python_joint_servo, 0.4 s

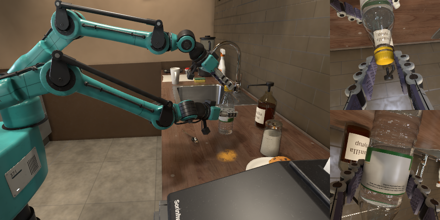R joints -17 77 121 49 26 -52, 920 187 98, 76 58 -29, -61 80 -1, 62. L joints -4 53 103 -18 48 25, 907 182 225, 68 18 -71, -26 97 0, 30. Torso joints 229. Camera 643 -646 447, 0 93 -36, 100 -2 -4
right.servo_j([-0.304, 1.350, 2.115, 0.853, 0.445, -0.911])
right.gripper.move(0.062)
left.servo_j([-0.063, 0.917, 1.790, -0.310, 0.834, 0.445])
left.gripper.move(0.030)
torso.move(0.229)

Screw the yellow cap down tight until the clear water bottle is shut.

right.servo_j([-0.305, 1.351, 2.111, 0.844, 0.445, -0.897])
right.gripper.move(0.052)
left.servo_j([0.111, 0.966, 1.747, 0.449, 0.906, -0.665])
left.gripper.move(0.000)
